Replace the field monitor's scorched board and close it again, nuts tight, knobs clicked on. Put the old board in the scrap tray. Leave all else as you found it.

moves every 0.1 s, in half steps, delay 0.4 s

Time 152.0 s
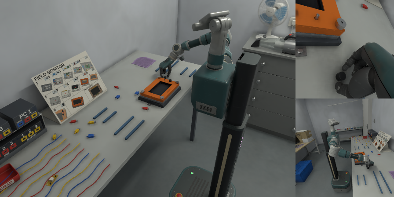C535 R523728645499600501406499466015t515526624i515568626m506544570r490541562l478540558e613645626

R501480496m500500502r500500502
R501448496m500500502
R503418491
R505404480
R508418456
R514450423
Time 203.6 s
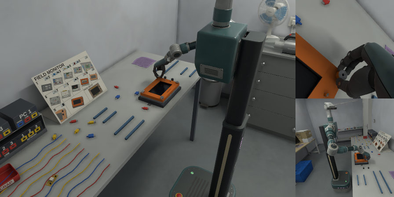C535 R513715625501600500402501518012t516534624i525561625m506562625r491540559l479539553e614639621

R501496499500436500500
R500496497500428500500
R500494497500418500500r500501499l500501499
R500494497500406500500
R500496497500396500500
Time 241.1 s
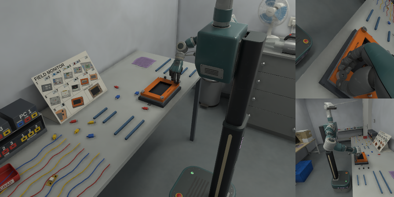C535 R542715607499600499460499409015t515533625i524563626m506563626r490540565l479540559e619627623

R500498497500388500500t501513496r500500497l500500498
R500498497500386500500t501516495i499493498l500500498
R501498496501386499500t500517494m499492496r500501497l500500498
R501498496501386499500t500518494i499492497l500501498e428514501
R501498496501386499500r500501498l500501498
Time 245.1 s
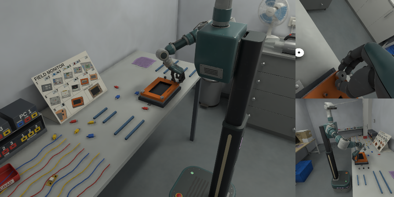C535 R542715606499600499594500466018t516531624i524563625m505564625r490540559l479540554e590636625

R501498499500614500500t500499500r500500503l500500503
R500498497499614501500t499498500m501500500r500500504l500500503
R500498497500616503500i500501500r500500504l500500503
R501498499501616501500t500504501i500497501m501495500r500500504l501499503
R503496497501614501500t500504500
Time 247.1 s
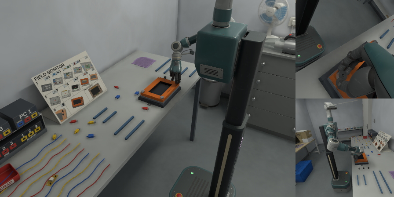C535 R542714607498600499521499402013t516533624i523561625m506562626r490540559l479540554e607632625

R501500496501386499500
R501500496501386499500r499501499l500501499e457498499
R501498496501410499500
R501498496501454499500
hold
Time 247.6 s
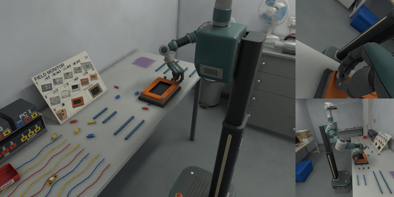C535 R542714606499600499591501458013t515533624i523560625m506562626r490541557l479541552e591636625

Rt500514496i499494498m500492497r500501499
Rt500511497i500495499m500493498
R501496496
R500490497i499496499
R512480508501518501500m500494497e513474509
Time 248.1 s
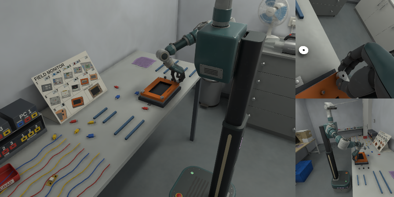C535 R542714606500600499600500507013t515533624i523560625m506562626r490542556l478542551e587636625

R532472530501548501500e542460514
R553476552500570500500
R567488566500580500500
R567508563500582500500t500512496m499493497
R557530553499586501500t501514496i499495498m499492497
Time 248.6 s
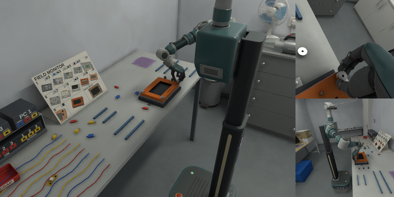C535 R544711607500600500600500498013t515532624i523560625m507562626r490543556l478542551e591631626

R538558535500586500500t501516495i499494498m499491496
R518582516500584500500i499493498
R506578503501566501500
R501550499501536501500
R500522497
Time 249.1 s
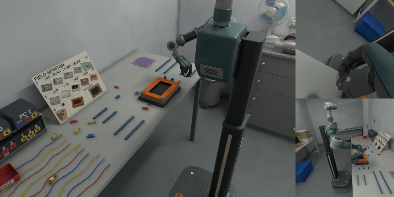C535 R559714623499600499572500430013t515533624i523560625m506562626r490543556l478542551e608627626

R500512494t501513496i499495498m500492497
R501506496t501511497i499496499m500493498
hold
Rm500493497
hold
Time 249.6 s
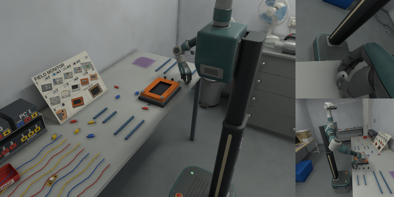C535 R560728625498600499539500408013t515533624i523560625m506562626r490543556l478542551e608632625

hold
R500500497t500506498i500498499m500497498
Rt500501500i500501500m500500501
Rt500499500m500501500
Rt500499500i500502500m500502500
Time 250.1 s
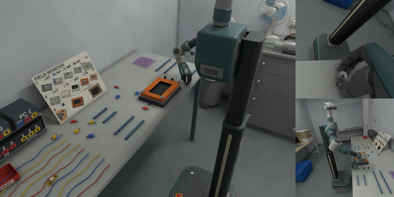C535 R560729625498600499540500408013t515533624i523560625m507562626r490543556l478542551e608632625

Rt500498500i500502500m500503500
Rt500498500i500503500m500503500
Rt500494500i500507500m500507500r500499504l500499503
Rm500507500
Rm500506499r500498507l501498506
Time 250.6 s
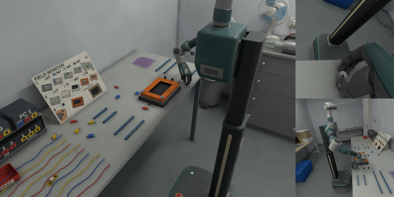C535 R560729625498600499540500408018t515530624i523563625m507564626r490543556l478542551e608632625

hold
Rm500499500r500501503l500500503
Rm500497500r500500502l500500502
Rr500500502
Rr500499502
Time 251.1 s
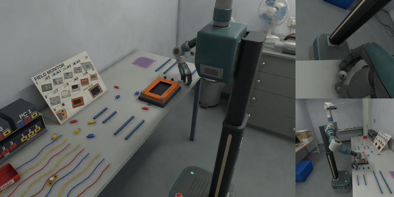C535 R560729625498600499540500408031t514525624i523569625m507572625r490541562l478540556e608632625

Rl501500501
R501492499
R501484499
R500478497
R500474497
R500480497
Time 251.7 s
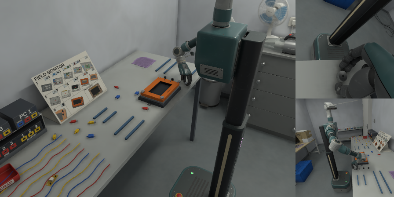C535 R560728625498600499540500408030t514524624i523569625m507570625r490541566l479539559e608632625

R500490497
hold
hold
hold
Re503508497
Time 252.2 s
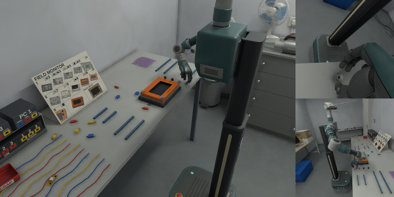C535 R560724625498600499540500408030t514524624i523569625m507570625r490540566l479539559e610630625

Re507518493
Re508524491
Re514526488
R500498497e511528488
Re508528488
Re509528487
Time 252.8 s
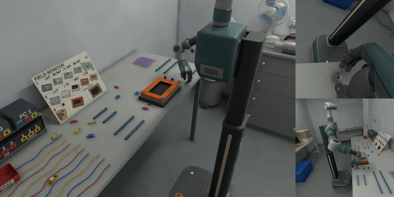C535 R560724625498600499540500408030t514524624i523569625m507570625r490540566l479539559e611633624

Re508530486
Re508530486
R500500497e507534484
Re505530486
R500498497500502500500
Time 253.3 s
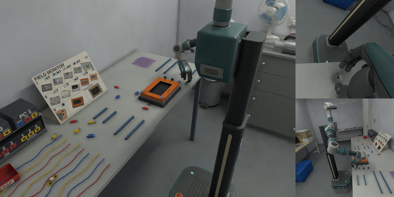C535 R560724625498600499540500408030t514524624i523569625m507570625r490540566l479539559e614640620

R500498497
hold
hold
R494460489501542499500t501499500i500501500m500501500
R488426478500584500500
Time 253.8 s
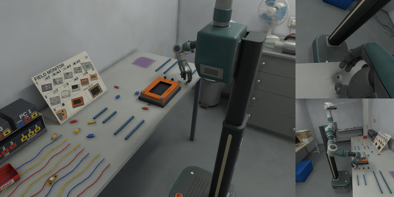C535 R560724625498600499539500408030t514524624i523569625m507570625r490540566l479539559e616645618

R476424461501602501500
R461444442500604500500
R448468424499604501500
R442486416499598501500
R448496424499582501500
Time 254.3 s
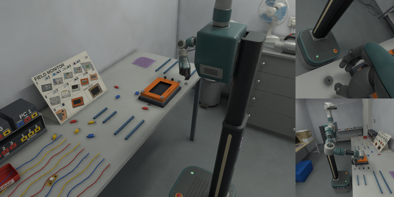C535 R557713621499600501493501400032t515523624i523570625m507571625r490540566l479539559e626635619

R457498438500566503500
R463500446500556503500
R466500446499552501500
R466498446499548501500
R467496447499546501500e504542487
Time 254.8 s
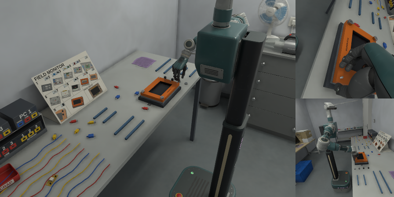C535 R545709603500600501424501435032t515523624i523570625m507571625r490540566l479539559e633622619

R468498449499546501500e510568474
R467500447501552501500e514604453
R458500439503564500500e506650421
R449500431501576501500e483678389
R445498427501582501500
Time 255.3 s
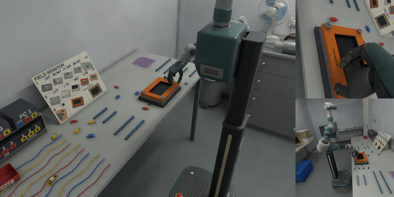C535 R536709590500600500404500474032t515523624i523570625m507571625r490540566l479539559e633632616

R446498425503580500500
R448502427501582499500
R449508431501586499500
R461510442501570499500e415564374
R476506461501538499500
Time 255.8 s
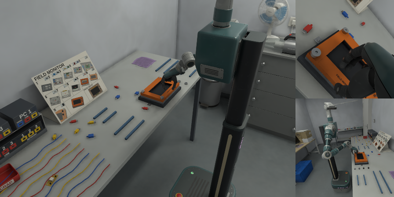C535 R523710571500600500411500545032t515523624i523570625m507571625r490540566l479539559e626675585

R488504483500514500500
R497502494500504500500
hold
hold
hold
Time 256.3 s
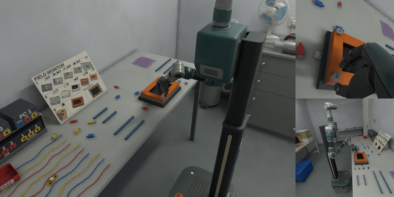C535 R516712561501600500438501578032t515523624i523570625m507571625r490540566l479539559e609691559

hold
R500500497
R500502497
hold
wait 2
R501508499
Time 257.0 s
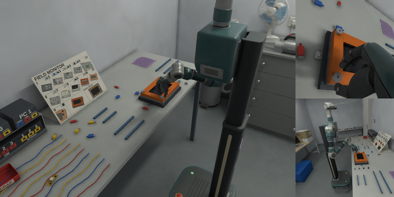C535 R516712561501600500438501578032t515523624i523570625m507571625r490540566l479539559e608691558

R501516499
R501516499
R499512499
R499512499
R500512497
hold
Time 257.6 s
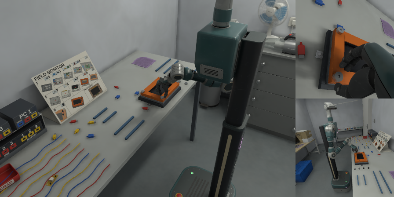C535 R516714561501600500437501578032t515523624i523570625m507571625r490540566l479539559e610691558

hold
hold
Rt500505500i500495500m500495500
hold
Ri500495500m500495500
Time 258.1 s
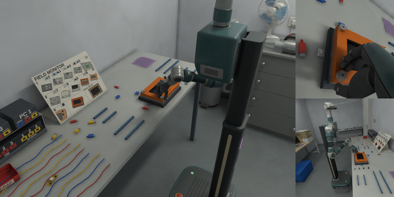C535 R516717561501600500438501578032t515523624i523570625m507571625r490540566l479539559e610690558

Rt500504500i500495500m500495500
Rt500504500i500495500m500495500
Rt500504500i500494500m500495500
Rt500504500i500499500m499500500
Rt500502499i500497499m500498499
Rt500509497i499494498m500495498r500500498l500500499
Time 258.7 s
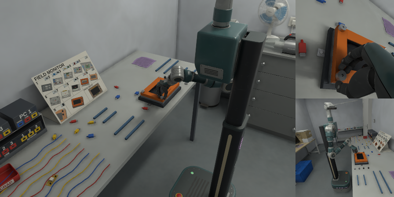C535 R516716561501600500438501578019t515529624i524563626m507564625r490540566l479539559e610690558

Rt501515495i498491497m500492497r500500497l500500497
Rt501516495i498490497m499491497r500500497
Rt501516495r500500497l501500497
Rr500500497
Rr500500497l501501498
Rr500500497l500500498
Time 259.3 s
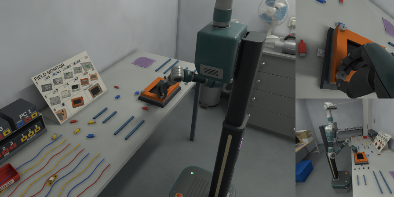C535 R516717561501600500438501578013t515533624i524561626m506561625r490540564l479539557e610690558

R501500499500474500500
R501500499500432500500r500501497l500500498
R501500499500400500500e542446640
R501500499500388500500
R501500499500386500500r500501499l500501499
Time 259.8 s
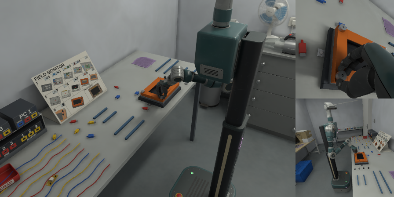C535 R516717561501600500436501577012t515533624i524561626m506560625r490540559l479540554e611690560

R501500499500386500500
R501500499500390500500
R500500500497394500500r499501499l500501499
R500500500497398500500e444442566
R500500500499398499500
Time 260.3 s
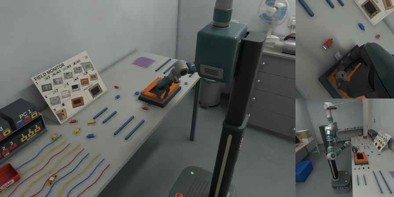C535 R516716561500600502400500495012t515533624i524561626m505560625r490542557l478541552e615671597

R500500500500396500500
R499500499500392500500
R499500499500388500500
R499500499500386500500
R499500499501386499500
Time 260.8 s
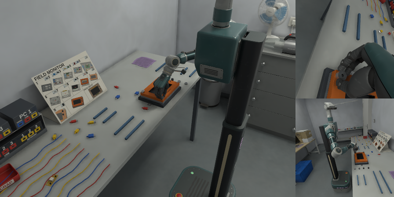C535 R515716561499600501446500416012t516533624i524561626m505560625r490542556l478542551e599658613

R500500497501386499500
R500500497501384499500
R500500497501384499500e404484474
R498500496503386500500t500511497i499493498m500495498e399452485
R498500496503386500500t500503499i500498499m500498499e392420495
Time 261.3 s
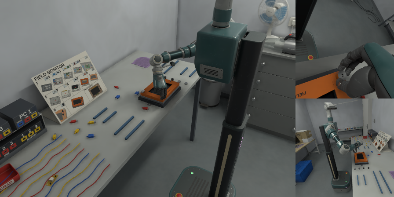C535 R515715561498600499542500409012t516533624i524561626m505560625r490542556l478542551e574659610

R501500499501408499500t500499500i500501500m500501500e407412498
R501500501501488499500t500499500i500501500m500502500
R501500501501568499500t499498500i499502500m500502500e529492524
R503500500500606500500t499498500i499502500m500502500
R501500499500612500500t500496500i500504500m500504500
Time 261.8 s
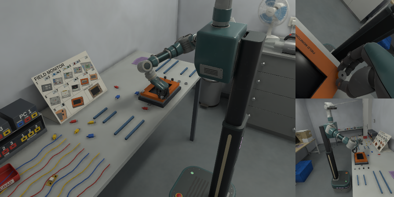C535 R515715560499600498599501489014t516532624i524561626m505561625r490542556l478542551e548645607

R501500499500614500500i500503500
R501500499500614500500t500499500
R503498497500612500500i500501500
R500498497501612501500
R501500496500614503500r500498503l500499501
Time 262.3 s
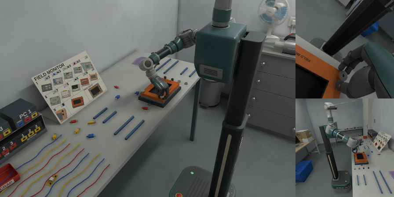C535 R515715561500600499572500430022t515528624i524565626m505565625r490542556l478542551e564646615

R501500496500612503500t500499500r500498506l501498505
R503498494499604501500m501500500r500498506l501498504e588504500
R501498493499598501500r500500504e587532480
R501498493500594503500r500501503l500500502e586558460
R500500494501594501500r500500502l500500502e576566451
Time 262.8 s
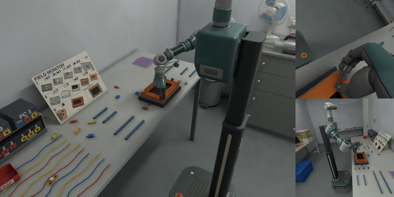C535 R515716562500600501468501405024t515528624i524567626m505567625r490541559l478541552e589646621

R500500494501596501500r500500502
R498500496501604501500r500500502l500500502
R498498496501612501500r500500502
R499498499501614501500
R499498499503614500500t500504500i500494500m500495500l501499502
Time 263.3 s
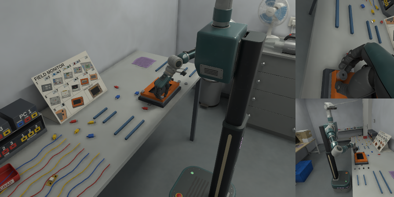C535 R516716561501600500410501456025t515527624i524567626m506567625r490540564l478540557e608659611

R497500497503616500500e468590367
R500498494503598500500t500504500i500493499m500494499l501500501
R501498496503556500500t500499500i500493499m500495500
Rt500501499i500498499m500498499
Rt500508498i499496499m500495498r500500498l500500499
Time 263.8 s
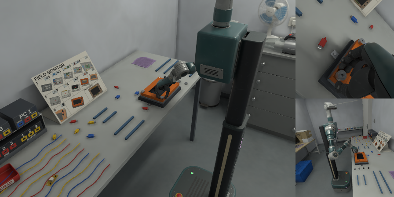C535 R516716561500600499420501560018t515529624i524563626m506563625r490540566l479539560e609683582

Rt501515496i498493497m499493496r500500497l500500497
R501500496501482499500t501516495i498491497m499492496r500500497
R501500499501440499500t501516495i498490496m499491496r500500497l501501497
R501498499501404499500t501513496i498491497m500493497r500500497e537432616
R501498499500390500500r500500497l501501498
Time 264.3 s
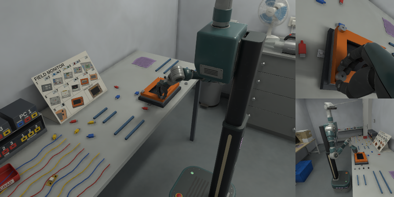C535 R516716561500600500437500578013t516532624i524560625m506561625r490540564l479539558e606687574

R501500499500386500500t500515495i498490496m500493497r500500497l500500498
R503500497500386500500l500500498
R501500499500390500500r500501497l500500498
R503498500497400500500i498490497l500501498
R501498501497406500500
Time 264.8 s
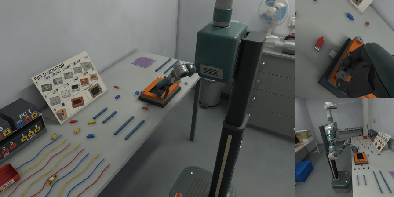C535 R516716561501600501401500510012t516532624i524560625m506560625r490540560l479540554e612670599

R500498500500408500500
R500500500500410500500r500501499l500501499
R500500500500406500500
R499500499500396500500
R499500499500388500500i498489496r499501499
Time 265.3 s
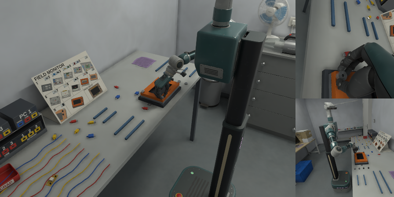C535 R515716561500600501425500434012t515533623i524560625m505561625r490541557l478541552e601652617

R499498499500386500500
R499498499501384499500
R497500497501384499500e393496474
R497498497501384499500e393482474
R498498496501386499500
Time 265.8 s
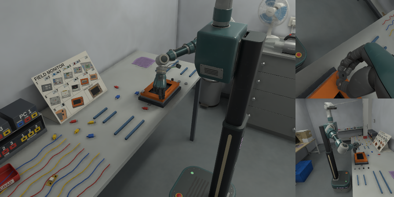C535 R515715561498600499517500401012t515533623i524560625m505561625r490543556l478542551e580651616

R498498496503386500500t500509498i499494498m500495499
R498498496501384501500t500502500i500499500m500499500e417470469
R500498497501418499500t500499500i500501500m500501500e436462481
R500500497501502499500i500502500m500502500
R500500497500576500500t500498499m500502499
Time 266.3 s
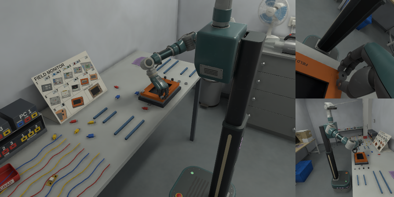C535 R515715561499600499589500454012t515533624i524560625m505561625r489543556l478542551e556649609

R503500500500608500500t500498500i499502500m500502500
R501498499500612500500t500497500m500503500
R500498497500612500500
R500500497500612500500t500499500i500503500r500499502l500499502
R501500499499612501500r500500503l501498503
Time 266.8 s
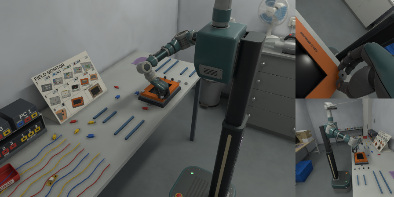C535 R515715561499600499592500461018t515530624i524563626m505563625r489543556l478542551e557647611

R503500497500612503500r500500503e601490526
R503500497501612501500t500499500m501501500r500500504l501498503
R501498496499610501500r500500504l501498503
R503498494499604501500t500499501l501498503e590514494
R501498493500598503500r500500502l500500502e591546470
